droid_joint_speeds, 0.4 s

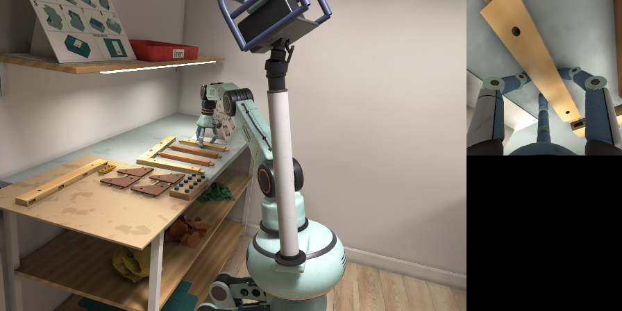R joints 52 46 46 11 80 -84, 423 -504 15, 0 1 -100, 85 52 1, 47, tips 0 -30 146, 32 17 147, -25 12 145. Torso joints 69. Base. Camera -146 1157 534, 23 -92 -31, -95 -28 12

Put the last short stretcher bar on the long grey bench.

[0.00, 0.00, 0.00, 0.00, 0.00, 0.00, 0.58, 0.000, -0.025, 0.002, 0.031, 0.024, 0.003, -0.032, 0.006, 0.003, 0.000, 0.000, 0.000, 0.000]
